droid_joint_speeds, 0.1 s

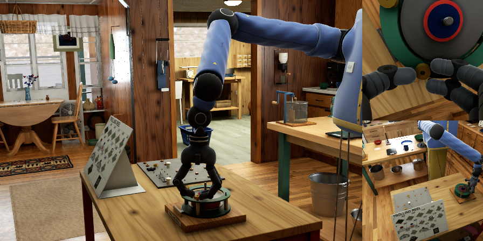R joints 103 -4 -125 81 -57 15 10, 799 170 935, 4 -1 -100, -97 24 -4, 16, tips 0 -20 157, 15 20 161, -15 16 159. Torso joints 799. Base. Camera 1013 1394 1396, -13 -98 -17, -99 14 -3

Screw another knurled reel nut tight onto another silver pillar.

[0.22, -0.13, -0.41, 0.06, 0.54, 0.29, -1.75, 0.91, 0.000, 0.000, 0.000, 0.000, 0.000, 0.000, 0.000, 0.000, 0.000, -0.003, 0.000, 0.000, 0.00]
